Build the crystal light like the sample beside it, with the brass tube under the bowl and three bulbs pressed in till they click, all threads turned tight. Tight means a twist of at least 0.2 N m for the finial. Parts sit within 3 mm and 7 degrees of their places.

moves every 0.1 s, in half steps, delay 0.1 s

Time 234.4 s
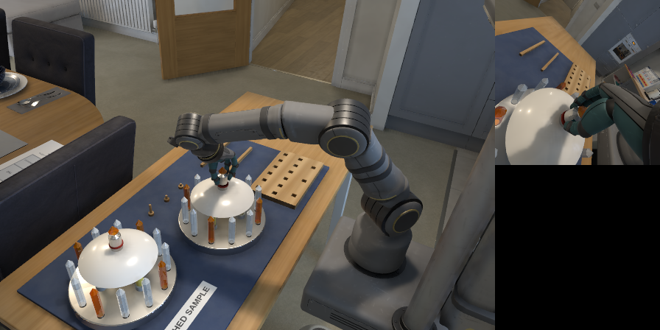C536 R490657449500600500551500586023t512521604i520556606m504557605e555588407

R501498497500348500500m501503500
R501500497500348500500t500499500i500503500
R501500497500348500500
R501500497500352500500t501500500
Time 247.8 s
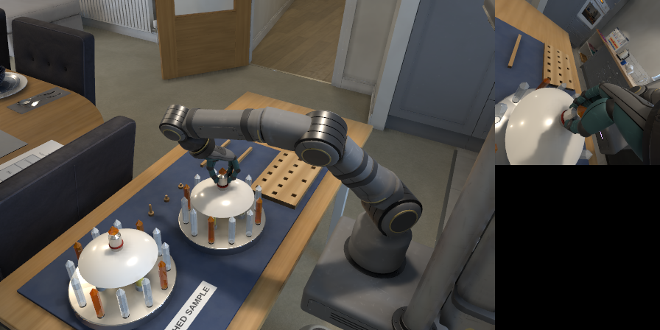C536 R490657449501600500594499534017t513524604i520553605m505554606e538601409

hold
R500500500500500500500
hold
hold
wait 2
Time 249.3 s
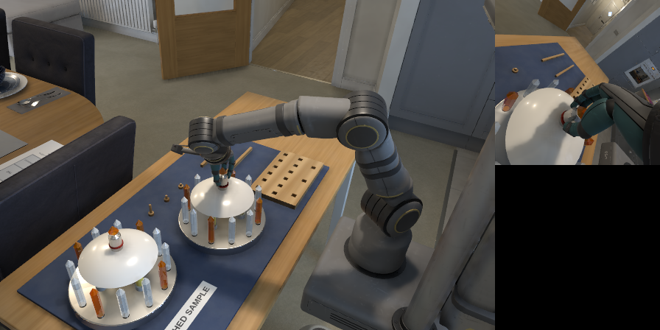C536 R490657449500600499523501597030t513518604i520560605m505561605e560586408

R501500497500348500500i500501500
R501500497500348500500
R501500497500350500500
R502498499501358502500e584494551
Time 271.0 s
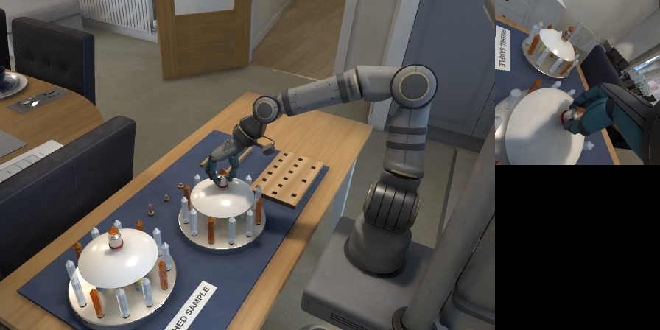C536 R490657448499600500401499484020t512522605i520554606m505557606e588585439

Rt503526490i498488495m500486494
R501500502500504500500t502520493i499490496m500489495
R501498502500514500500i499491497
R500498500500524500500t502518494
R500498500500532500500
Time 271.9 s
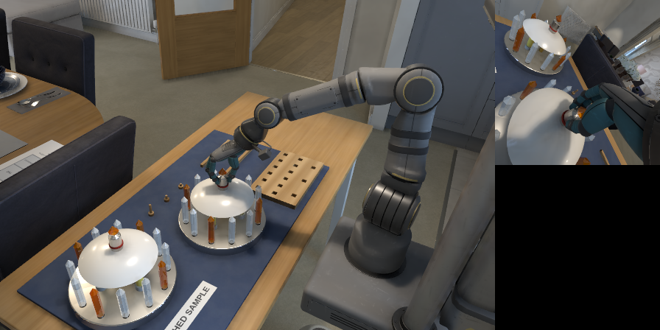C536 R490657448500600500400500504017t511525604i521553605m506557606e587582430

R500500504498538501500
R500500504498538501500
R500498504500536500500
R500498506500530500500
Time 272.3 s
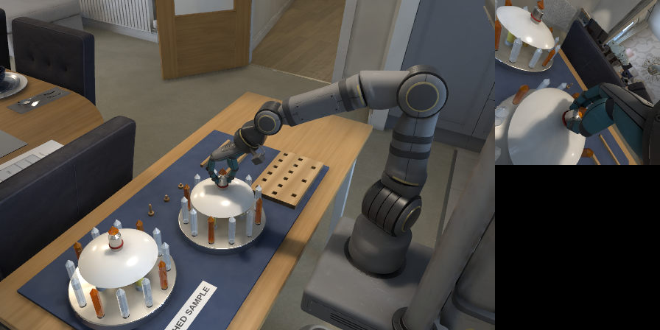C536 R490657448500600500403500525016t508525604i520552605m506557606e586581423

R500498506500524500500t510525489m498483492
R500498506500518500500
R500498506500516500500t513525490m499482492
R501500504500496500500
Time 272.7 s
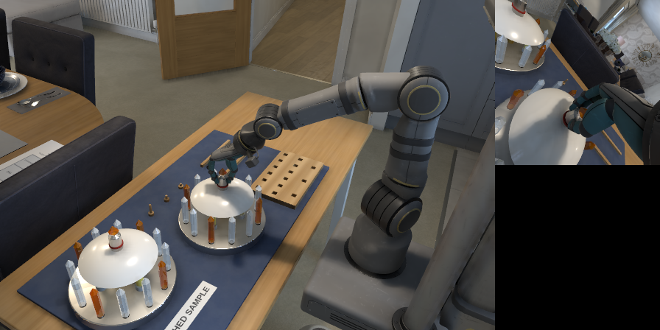C536 R490657447500600500407500536016t507526603i520552605m505557606e586581422

hold
hold
hold
Rt512526489
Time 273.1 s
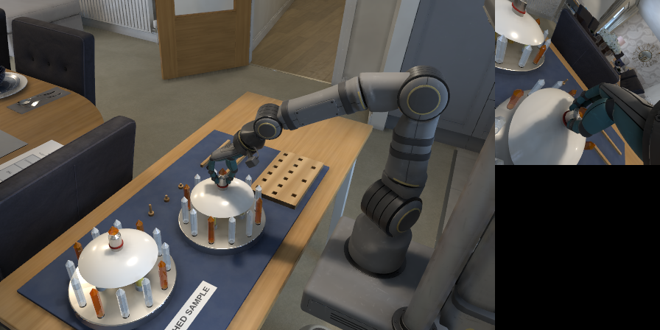C536 R490657447500600500406500535016t509525604i520552605m506557606e586581422

hold
R501498504500496500500t506513496i499495498m499491496
R500498506500490500500t499500500i500499500m500499500
R501498508500480500500t499499500i500501500m500501500
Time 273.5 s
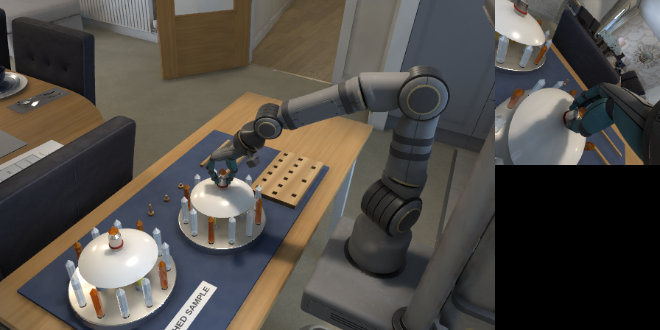C536 R490657448500600500405500532018t510525604i521552605m506558606e586581422

R501498508500468500500t499499500i500502500m500501500
R501498508500466500500t500499500i499502500m500502500
R498498507500474500500t499498500i499502500m500503500
Rt501494500i499506500m500504499
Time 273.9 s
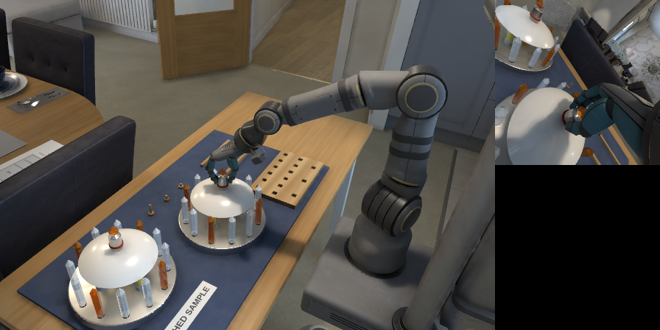C536 R490657448500600500402500518023t510522604i520556605m506560606e586581424

Rt502494500i499506500m500502499
Rt503496500i500505500m500500499
Rt502499500i500501500
hold
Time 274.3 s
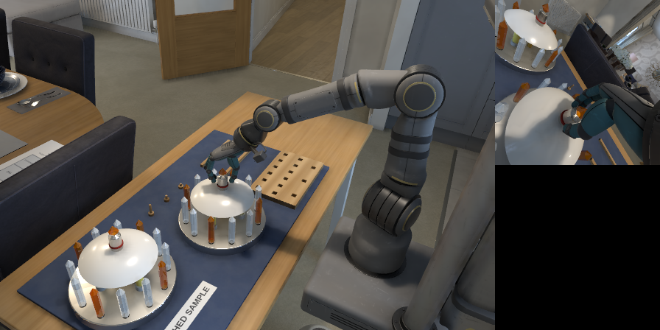C536 R490657449500600500401500515032t512517604i520561605m506562605e586581425

Rt501505500i500495500m499495500
R502500499
R502500499500502500500i500495500m500495500
Rt500504500i500495500m500495500
Ri500495500m501500500
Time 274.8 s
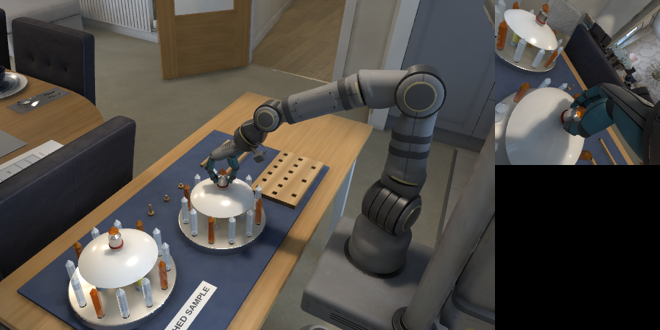C536 R490657448500600500401500515022t513522604i520556606m505557606e586581425

R502500499500502500500t500499500i500499500m500499500
Rt501509498i499495499m500494498
Rt502517495i499491497m499489496
R501500502500508500500t502521493i498488496m499488495
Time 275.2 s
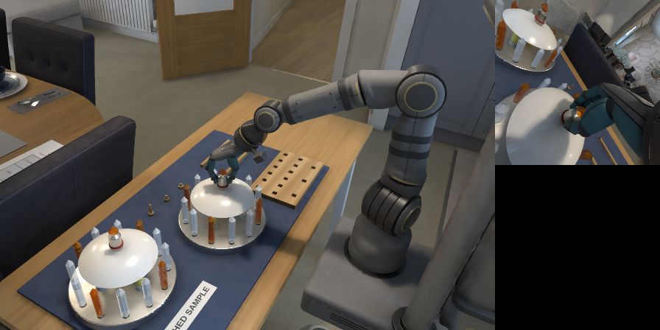C536 R490657448500600500401500516020t513524604i520555606m506557606e586581425

R501498502500518500500t502522491i498487495m499487494
R499498503500528500500t502524490i498487495m500485493
R499498503500534500500t502520492i498489496m500487495
R499496503498536501500t502517494i498490497m500488495
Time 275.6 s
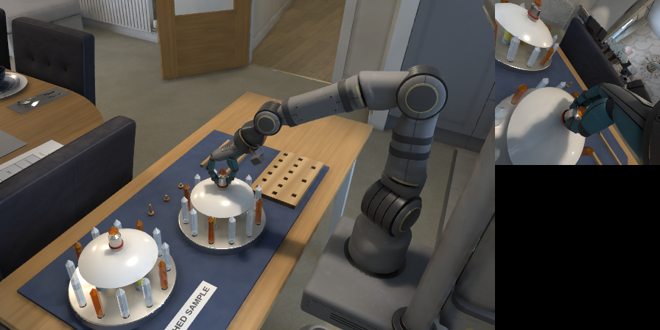C536 R490657448500600500404500528017t512525604i520553605m506556605e586581422

R501496502498538501500t503520493
R501496502501538502500t505522491i498489496m499486494
R501496504501538502500t506524491i498488496m498485494
R501496504501534502500
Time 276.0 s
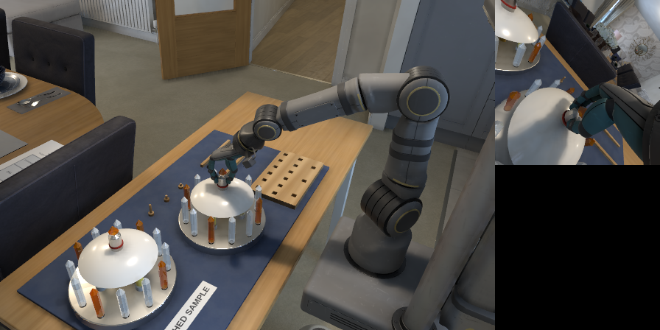C536 R490657448500600500411500546017t509525603i520553605m506557605e585580420

R501496504500528500500t508523491m498484493
R502496506500522500500
R502496506500516500500t511523491
R501500504500496500500
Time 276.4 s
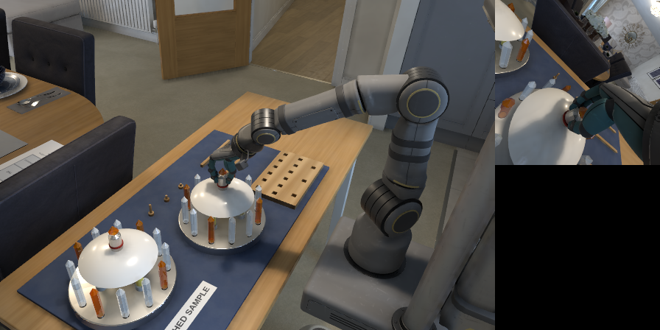C536 R490657448500600500417500556016t507525603i520552605m505557606e584580419

hold
Rt513524490
hold
hold
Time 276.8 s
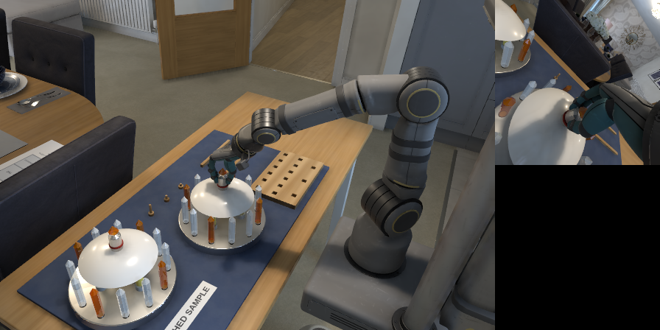C536 R490657448500600500415500553016t508525603i520552605m505557605e584580419

Rt507514496i499494498m500491497
Rt500501500i500499500m500499500
Rt500499500i500501500m500501500
Rt500499500i500502500m499501500
Rt501498500i499502500m500501500
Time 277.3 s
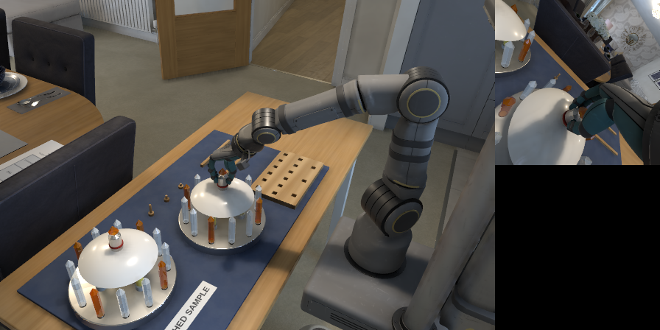C536 R490657448500600500415500553019t507524604i521553605m506559606e584580419

R501498502t501498500i499502500m500502500
Rt502492500i500509499m500508499
Rt503491500i499512499m500508499
Rt503493501m500504500
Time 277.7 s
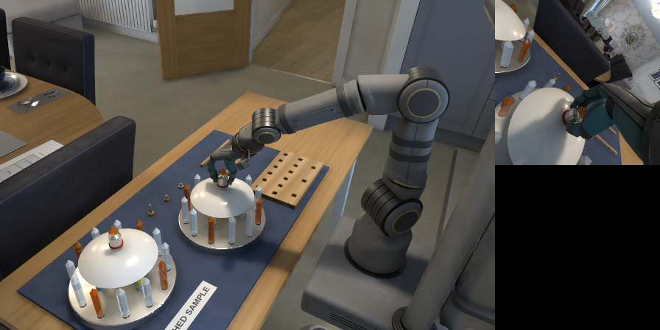C536 R490657448500600500415500553031t509518604i521560605m505564605e584580419

Rt503496501i500504501
R501492502i500500501m500499500
R501474502
R501446502
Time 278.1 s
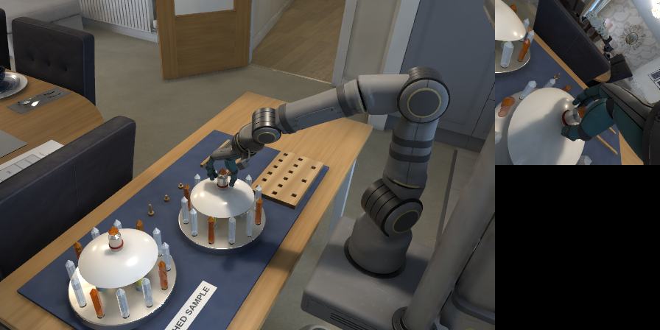C536 R490657448500600500415500553041t512513605i520566605m505566605e585580420

R501414502
R506388500
R516372496
R534372489
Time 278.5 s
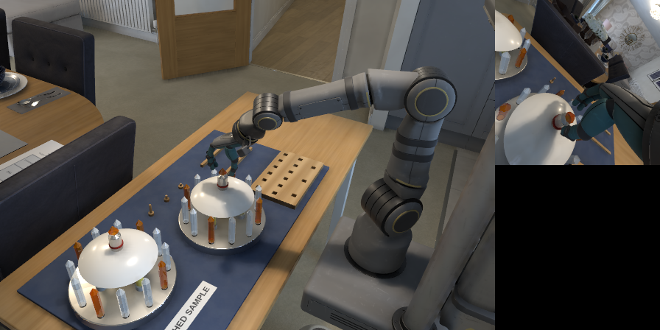C536 R491644448500600500415500553040t512513605i520566606m505566605e591581421

R559390480
R571418477
R569450478e573520523
R554476484
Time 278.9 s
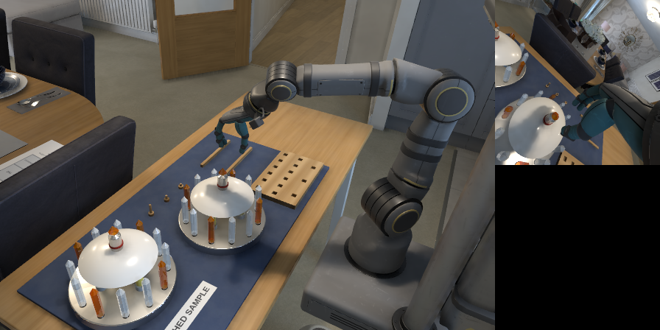C536 R497629445499600500415499553040t512513605i520566606m505566605e599582423

R532490490
hold
hold
hold
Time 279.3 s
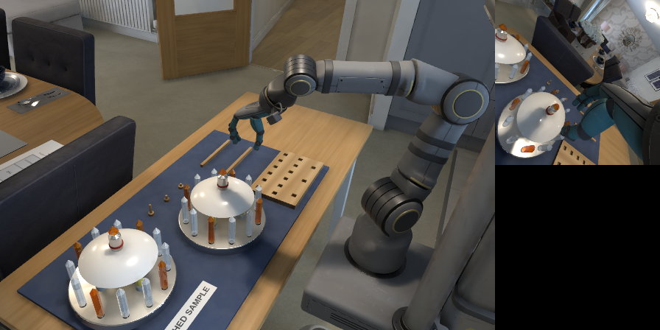C536 R504625443500600500415500553040t512513605i520566606m505566605e606585426

hold
hold
hold
hold
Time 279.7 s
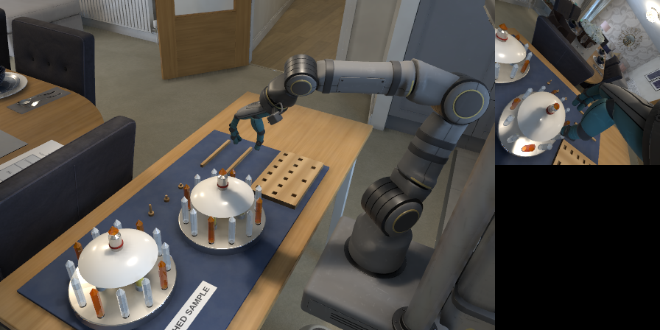C536 R505625443500600500415500553040t512513605i520566606m505566605e606585426

hold
hold
hold
hold
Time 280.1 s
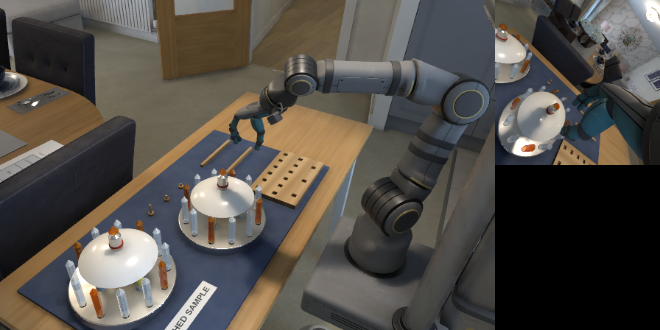C536 R504625443500600500415500553040t512513605i520566606m505566605e606585426

done
